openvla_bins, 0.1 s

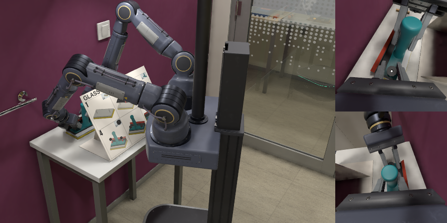R -392 7 1728, -45 88 -16, -79 -31 53, 30. L -431 63 1716, 23 33 92, 94 17 -30, 31. Base. Camera 1741, 1 -87 -49

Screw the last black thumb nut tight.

128 128 128 128 128 128 0 126 132 121 128 128 128 69 128 128 128
